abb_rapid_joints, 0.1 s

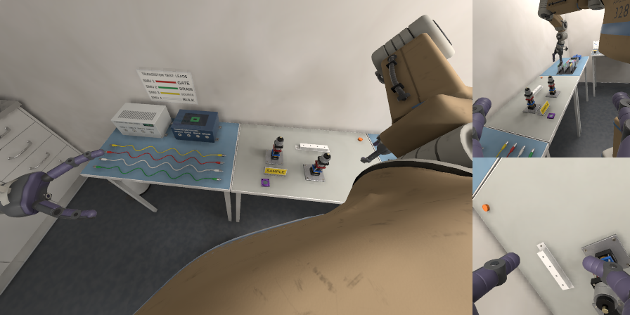R joints 97 46 114 97 59 -22 22, 147 -719 228, 23 -33 -91, -23 90 -38, 65, tips 0 -41 141, 0 41 142. L joints 57 42 -47 71 -84 56 97, 375 158 431, -23 -97 -7, -96 24 -12, 126, tips 0 75 146, 0 -74 147. Torso joints 738. Base. Camera 77 -38 747, 50 -29 -81, -50 -87 0
T_ROB_R: MoveAbsJ [97.3,45.8,114.3,96.7,59.1,-22.2,22.3], vmax, fine, tool0;
T_ROB_R: g_MoveTo 65.3;
T_ROB_R: Set_thumb [0.0,-41.0,141.2];
T_ROB_R: Set_index [0.0,41.0,141.8];
T_ROB_L: MoveAbsJ [57.0,42.1,-47.3,70.7,-83.9,56.2,97.0], vmax, fine, tool0;
T_ROB_L: g_MoveTo 126.1;
T_ROB_L: Set_thumb [0.0,74.6,146.0];
T_ROB_L: Set_index [0.0,-74.1,146.5];
Set_torso [737.6];
Set_base [0.0,0.0,0.0];

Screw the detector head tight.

T_ROB_R: MoveAbsJ [97.4,46.0,113.9,96.8,59.4,-22.2,21.9], vmax, fine, tool0;
T_ROB_R: g_MoveTo 65.6;
T_ROB_R: Set_thumb [0.0,-40.9,141.2];
T_ROB_R: Set_index [0.0,40.9,141.9];
Set_base [0.1,0.2,0.0];
